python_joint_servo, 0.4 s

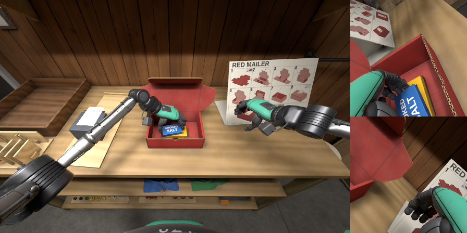R joints 32 88 -49 129 35 -31 52, 452 -258 1008, 28 9 -96, 91 28 30, 53, tips 15 11 125, 21 80 126, 4 79 125, -12 81 122, -27 78 109. L joints 40 22 -44 86 66 -72 -43, 484 14 910, 1 -2 -100, -19 98 -2, 84, tips 16 2 124, 21 -97 126, 4 -97 125, -13 -96 122, -28 -92 108. Torso joints 345. Base. Head 0 45. Camera 98 -1 1403, 69 0 -73, 0 -100 0
right.servo_j([0.553, 1.540, -0.860, 2.258, 0.612, -0.540, 0.909])
right.gripper.move(0.053)
right.move_thumb(0.015, 0.011, 0.125)
right.move_index(0.021, 0.080, 0.126)
right.move_middle(0.004, 0.079, 0.125)
right.move_ring(-0.012, 0.081, 0.122)
right.move_little(-0.027, 0.078, 0.109)
left.servo_j([0.704, 0.382, -0.759, 1.493, 1.148, -1.251, -0.744])
left.gripper.move(0.084)
left.move_thumb(0.016, 0.002, 0.124)
left.move_index(0.021, -0.097, 0.126)
left.move_middle(0.004, -0.097, 0.125)
left.move_ring(-0.013, -0.096, 0.122)
left.move_little(-0.028, -0.092, 0.108)
torso.move(0.345)
base.move(0.000, 0.000, 0.000)
head.move(-0.002, 0.778)

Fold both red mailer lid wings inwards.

right.gripper.move(0.041)
right.move_thumb(0.015, 0.018, 0.125)
right.move_index(0.021, 0.074, 0.126)
right.move_middle(0.004, 0.073, 0.125)
right.move_ring(-0.012, 0.074, 0.122)
right.move_little(-0.027, 0.076, 0.109)
left.gripper.move(0.094)
left.move_thumb(0.016, 0.007, 0.124)
left.move_index(0.021, -0.101, 0.125)
left.move_middle(0.004, -0.102, 0.125)
left.move_ring(-0.013, -0.102, 0.122)
left.move_little(-0.028, -0.101, 0.104)
